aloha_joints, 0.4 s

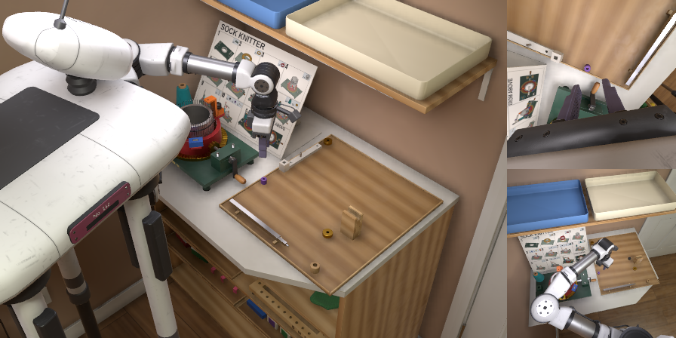R joints -48 110 85 120 70 85 -4, 637 -99 147, -1 1 -100, -92 -38 0, 36. Torso joints 570. Base. Camera -428 -785 1179, 62 42 -66, 55 -84 -2
[-0.839, 1.913, 1.489, 2.087, 1.228, 1.488, -0.065, 0.33, 0.570, 0.000, 0.000, 0.000]

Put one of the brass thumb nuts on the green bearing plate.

[-0.583, 1.865, 1.528, 2.083, 1.282, 1.469, -0.454, 0.33, 0.572, 0.000, 0.000, 0.000]
